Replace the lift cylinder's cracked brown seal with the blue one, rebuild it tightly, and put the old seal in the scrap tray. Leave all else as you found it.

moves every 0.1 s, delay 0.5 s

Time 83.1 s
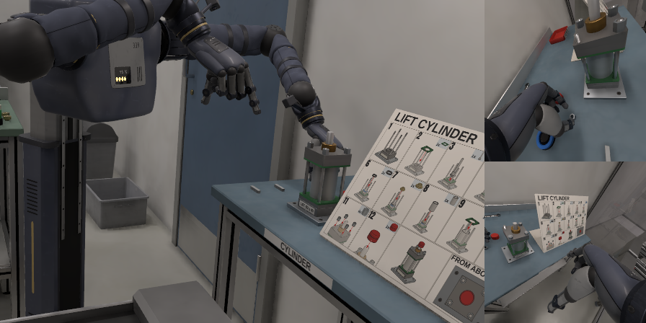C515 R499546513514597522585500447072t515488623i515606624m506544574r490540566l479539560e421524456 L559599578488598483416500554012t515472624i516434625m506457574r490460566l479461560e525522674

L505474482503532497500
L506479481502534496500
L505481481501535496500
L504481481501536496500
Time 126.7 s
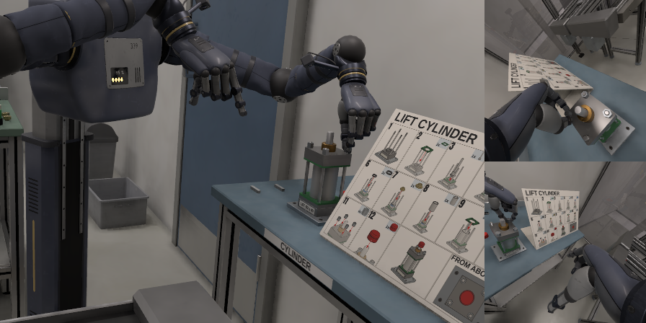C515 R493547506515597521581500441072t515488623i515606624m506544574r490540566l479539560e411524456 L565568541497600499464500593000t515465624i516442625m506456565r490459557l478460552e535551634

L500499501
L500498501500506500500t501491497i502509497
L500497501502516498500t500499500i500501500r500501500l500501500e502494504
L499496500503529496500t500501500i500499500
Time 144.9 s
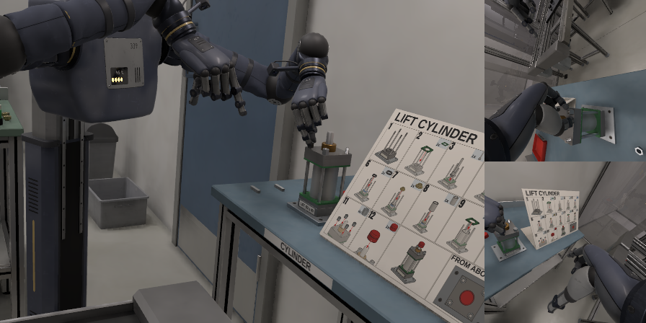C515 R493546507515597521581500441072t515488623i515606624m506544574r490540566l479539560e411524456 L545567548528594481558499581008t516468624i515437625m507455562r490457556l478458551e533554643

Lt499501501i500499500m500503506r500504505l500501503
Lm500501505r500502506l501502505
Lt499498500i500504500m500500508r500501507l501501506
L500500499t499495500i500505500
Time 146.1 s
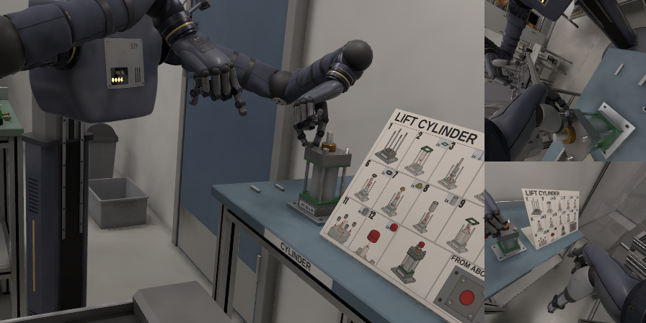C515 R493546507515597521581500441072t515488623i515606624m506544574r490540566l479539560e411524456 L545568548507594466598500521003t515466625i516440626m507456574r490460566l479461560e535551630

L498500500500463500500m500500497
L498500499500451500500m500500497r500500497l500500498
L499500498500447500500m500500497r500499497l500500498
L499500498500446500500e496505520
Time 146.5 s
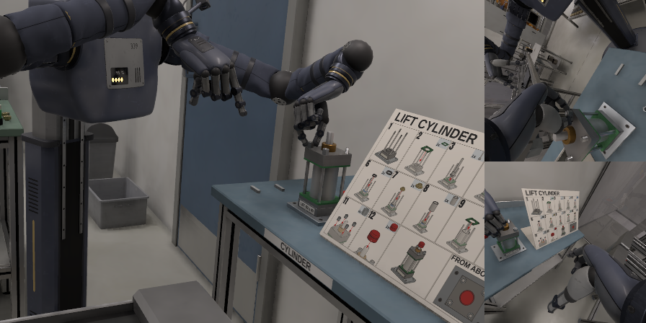C515 R493547506515597521581500441072t515488623i515606624m506544574r490540566l479539560e411524456 L545569548507594466598500521000t515464624i516442625m507456571r490460563l479461557e535551630

L499500498500447500500m500500497r500499498l500499498
L500500498499446500500e499505492
L501500497499445499500
L502500498500444499500t502485495i503517493m500499498r500499499l500499499
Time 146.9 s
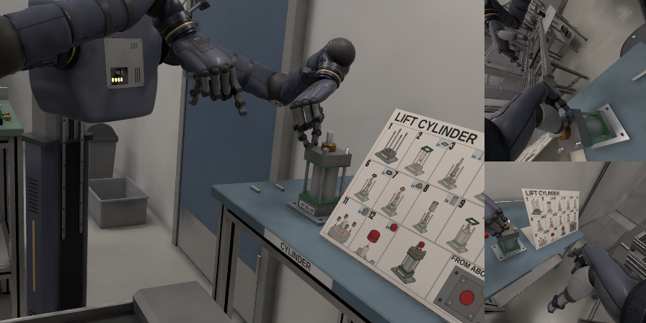C515 R493546507515597521581500441072t515488623i515606624m506544574r490540566l479539560e411524456 L545569547524594477570500571000t515464624i516441626m507456568r490460560l479460554e533554643

L503500498500443500500
L503500498500457500500
L501500500500480499500r499499499
hold
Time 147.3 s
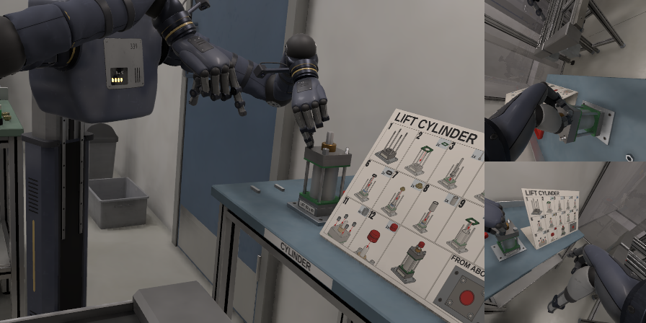C515 R493546506515597521581500441072t515488623i515606624m506544574r490540566l479539560e411524456 L545568547534594501497500600000t515464624i516441626m507456564r490459558l479459552e532557640

hold
L501500502501502500500
L500499502501512500500t501493498i500508498
L500498503500524500500t500501500i500499500
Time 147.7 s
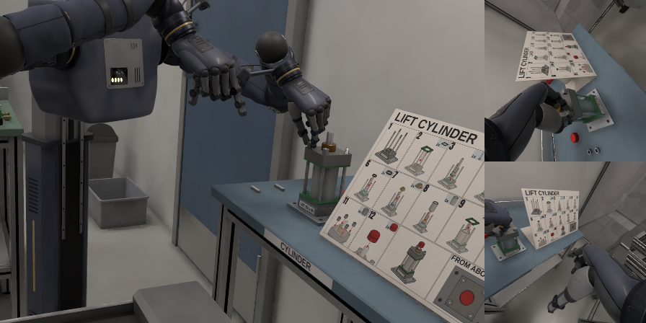C515 R493547506515597521581500441072t515488623i515606624m506544574r490540566l479539560e411524456 L545568547526594521436500577001t516464624i518442625m507455563r490458557l478458551e533557627

L500497504500537500500t499502500i500498500
L500496504500547500500t499503500i501498500
L499497503500551501500t499504500i500498499
L499498502499551501500
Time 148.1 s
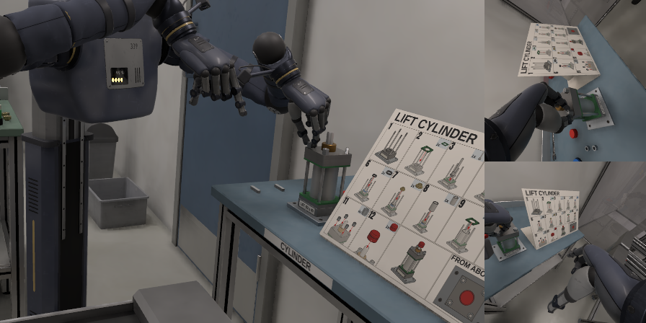C515 R493547506515597521581500441072t515488623i515606624m506544574r490540566l479539560e411524456 L545568547526594522433501575001t516464624i518442625m507455563r490458556l478458551e533557625

L499499502499551501500
L501499503499551501500
L502499502498551501500
L502500501498551501500
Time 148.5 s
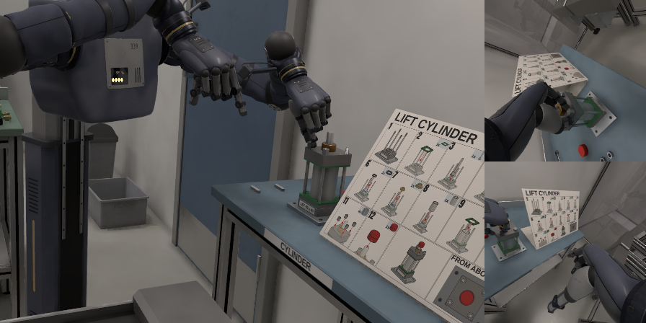C515 R493546507515597521581500441072t515488623i515606624m506544574r490540566l479539560e411524456 L546567548534594509477499597005t516466624i518438626m507455563r490458556l478458551e533556638

L502502500499550500500i500501500
L502502500499547500500m500500501r500500501l500500501
L501501500500530501500t500501500i499500500m500501505r500500503
Li498500500m500501506r500501503l501502505
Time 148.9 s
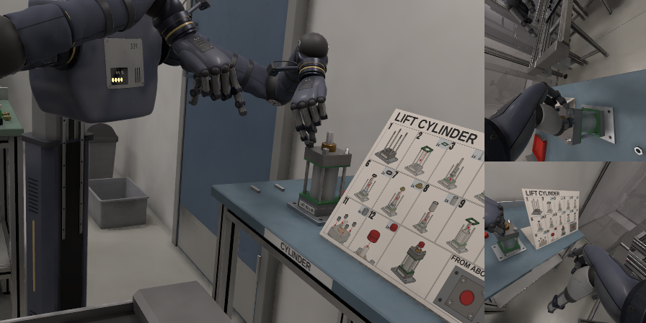C515 R493546507515597521581500441072t515488623i515606624m506544574r490540566l479539560e411524456 L545567548528594481558499581009t516469624i517436625m507455563r490458556l478458551e533554643

Lt499501500i498499500m499500506r500502507l500501503
L499500501500500500500m499501506
L500500500m500501505r500500504l501502503
L500500499r500500502l501502503
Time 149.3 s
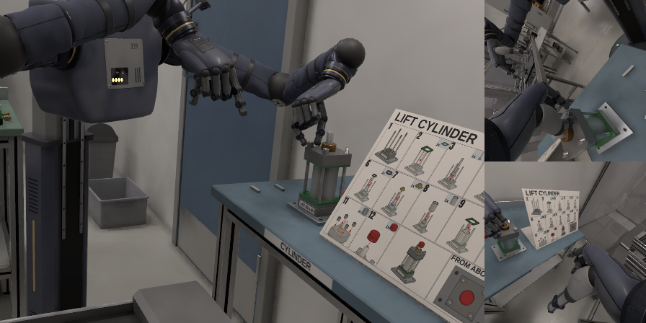C515 R493547507515597521581500441072t515488623i515606624m506544574r490540566l479539560e411524456 L545568548511594467595500530008t516469624i517437625m507455563r490458556l478458552e535552632

Lm500500502r500500502l501501503
hold
Lt500495500i500504500l500499502
Ll500500501
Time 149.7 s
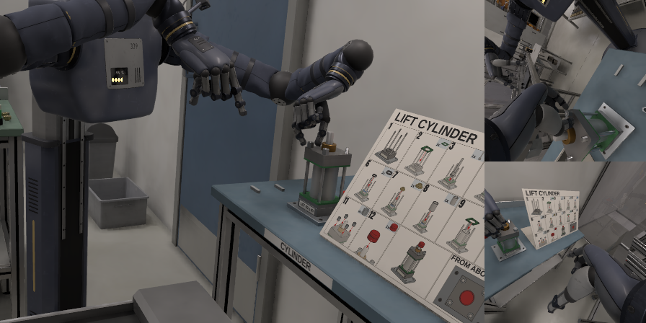C515 R493546507515597521581500441072t515488623i515606624m506544574r490540566l479539560e411524456 L545568548507594466598500521009t515470624i516436625m506456570r490460563l478460555e535552629

Li500504500
Lt500496500i500504500
Lt500501500i501504500
Lt500498499i500502499
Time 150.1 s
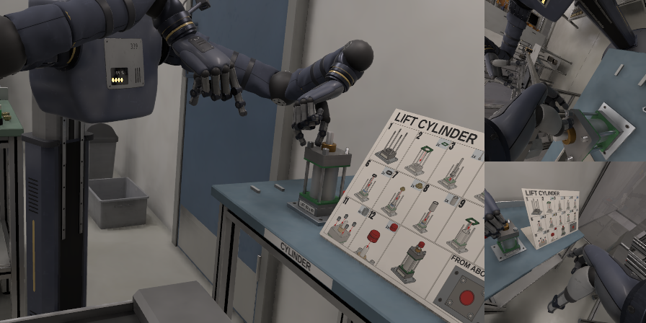C515 R493546507515597521581500441072t515488623i515606624m506544574r490540566l479539560e411524456 L545568548507594467598500521009t515470624i515436625m506457574r490460566l479461559e535551629

Lt501491497i501508497m500500498r500500498l501500499
Lt501484495i502513495m500500497r500500497l501500497
L500500500500489500500t502483494i503515494m500500497
L498500500500471500500m500500497r500500497l501500497
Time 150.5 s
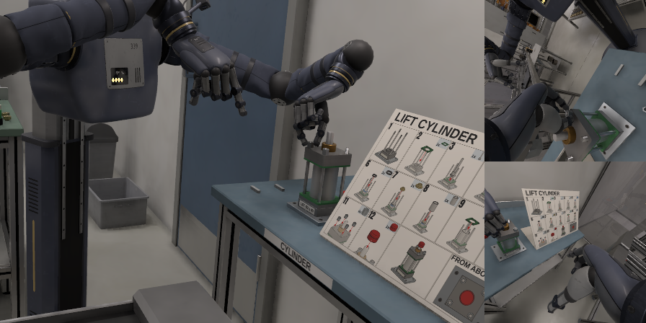C515 R493547507515597521581500441072t515488623i515606624m506544574r490540566l479539560e411524456 L545568548507594466598500521003t515466625i515440626m506457574r490460566l478461559e535551629

L498500499500456499500i503515494m500500497r500500497l501499497
L498500499500449500500m500500497
L498500498499446500500t502485495m500500497r500500497l500500498
L498500498500446500500i501516494m500500497l500500498e496506514
L499500498500447500500m500500497r500499497l500500498
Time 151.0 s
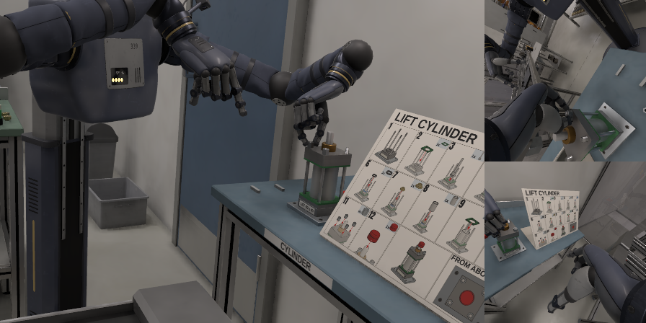C515 R493547506515597521581500441072t515488623i515606624m506544574r490540566l479539560e411524456 L545568548509594467596500527000t515464624i516441625m506457572r490460563l479461557e535552631

L500501497500446500500
L501500497500445499500m500500497r500499498l500499499
L502500497500444499500
L503500498499448499500
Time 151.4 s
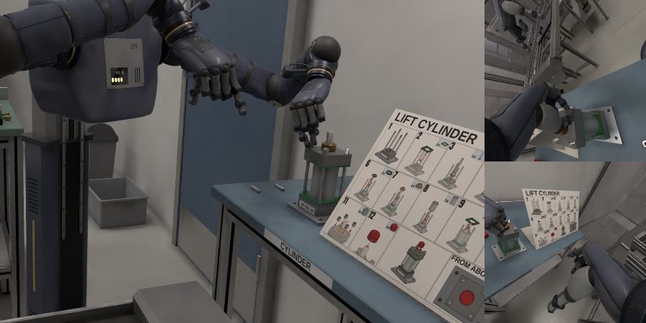C515 R493546507515597521581500441072t515488623i515606624m506544574r490540566l479539560e411524456 L545568547530594485545500589000t515464624i518441625m506457567r490460560l479461554e532556645

L502500499499468499500t501486495m500499499r500499499l500499499
L502500501500489500500
hold
Lm500499500r499499499
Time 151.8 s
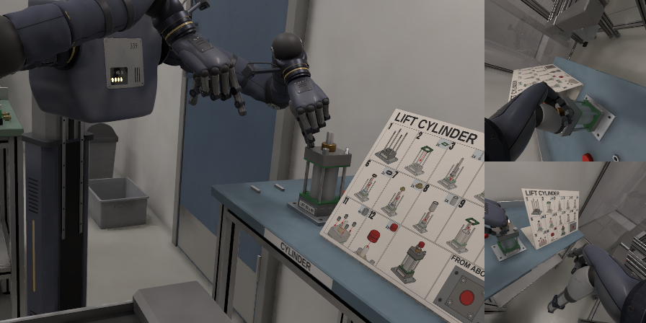C515 R493546507515597521581500441072t515488623i515606624m506544574r490540566l479539560e411524456 L545568547532594512467499594000t516463624i516441625m506456564r490459557l479460552e533557633

L501500501501503500500t500490496i502511496
L500499502501513500500t500497499i501503499m500501500r500499500
L500498503500525500500t500501500i500499500m500501500r501501500
L500497503499538500500t499502500i499498500
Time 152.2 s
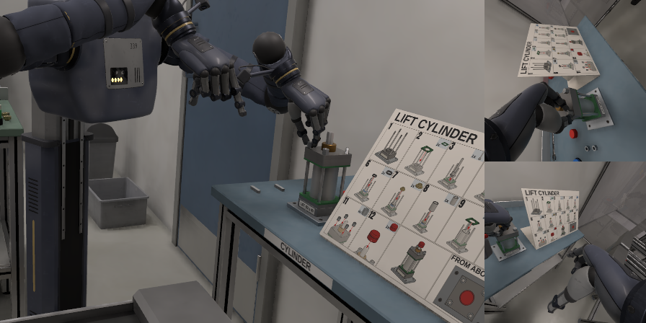C515 R493547506515597521581500441072t515488623i515606624m506544574r490540566l479539560e411524456 L545568547525594522433500574000t517464624i516441625m507456563r490458556l478459551e533557626

L500496504499547500500t499503500i499498500
L499497504499551500500
L499499502499551500500
L500499502499551501500i500501499
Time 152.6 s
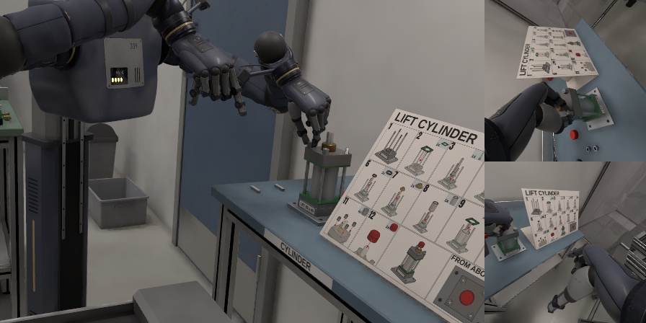C515 R493547506515597521581500441072t515488623i515606624m506544574r490540566l479539560e411524456 L545568547527594521439500579001t518464624i516441625m507455563r490458556l478459551e533557627

L501499502499551501500
L502499502499551501500
L502501501499551501500
L502502501499551501500
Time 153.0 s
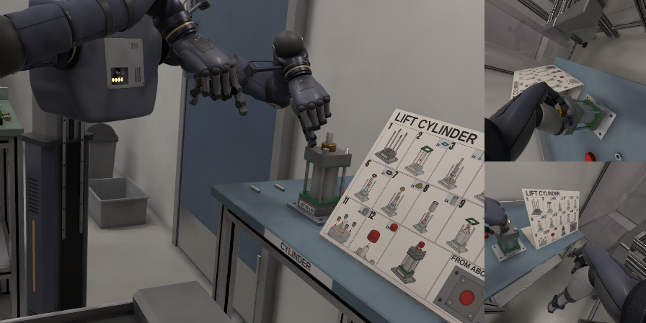C515 R493546507515597521581500441072t515488623i515606624m506544574r490540566l479539560e411524456 L545567548534594502498499600006t517467624i515436626m507456563r491459556l478459551e532556642

L502502500499545500500
L501501500499527500500t500501500m500500502r500500502l500501501
Lt499502500m500501505r499501505l500501503
Li500500501m500501508l500501503
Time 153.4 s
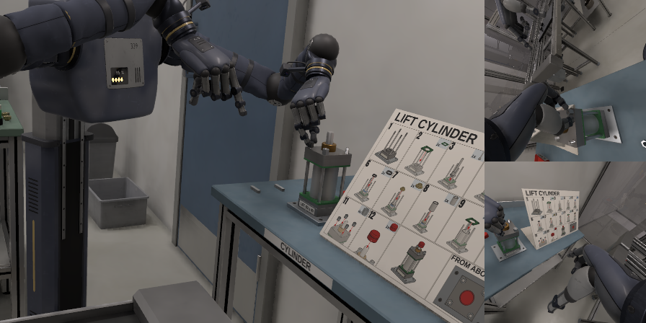C515 R493546507515597521581500441072t515488623i515606624m506544574r490540566l479539560e411524456 L545567548526594478567499574006t517467624i515437625m507456563r491459556l478459551e533554642

Lt499502501i500499501l501501506
Lt498497500i500503500m499499507r500500506l501501506
Lt499496500i501506500
Lt499495500
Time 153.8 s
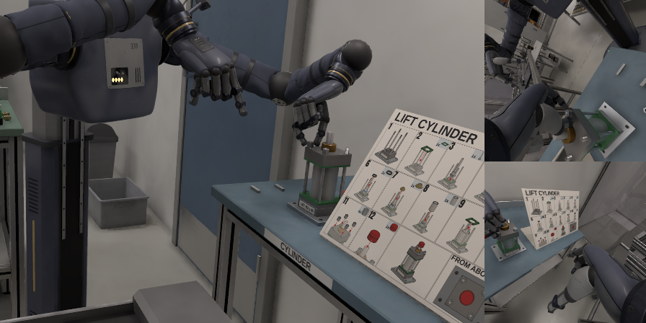C515 R493547506515597521581500441072t515488623i515606624m506544574r490540566l479539560e411524456 L545568547507594466598500522006t517468624i515437625m507456563r491459556l478459551e535552630

Lt500496500i500505500m500500501
Lt500498500i500500499
L500500500t501495498i501508497m500500499r500500499
Lt501488496i502514495m500500497r500500497l500500497
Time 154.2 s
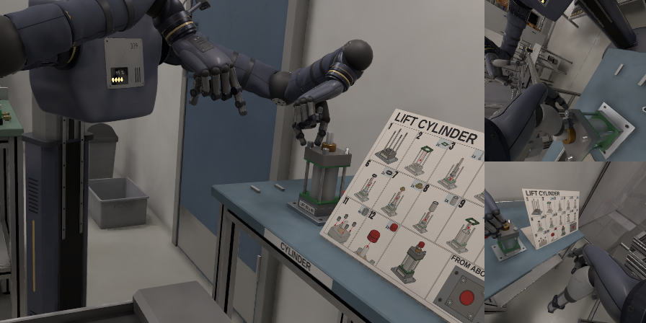C515 R493546507515597521581500441072t515488623i515606624m506544574r490540566l479539560e411524456 L545568548507594466598500521008t516469624i515437626m506457571r490460562l479461557e535552630

Lt502484494i503519493
L500500500500496500500m500500497r500500497l501500497
L499500500500479500500i503517494m500500497r500500497l501499498
L499500500501461500500m500500497l501499498
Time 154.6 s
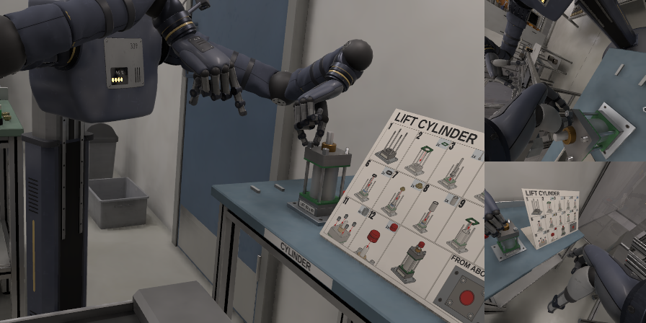C515 R493547507515597521581500441072t515488623i515606624m506544574r490540566l479539560e411524456 L545568548507594466598500521002t515465624i516441625m506456574r490460565l479461559e535552630

L498500499500451500500m500500497r500500497l500500498
L498500498500447500500m500500497l500500498
L499500498499446500500m500500497r500499497l500500498e495507519
L500501498499446500500
L500500498500446500500m500500497r500499498l500499498
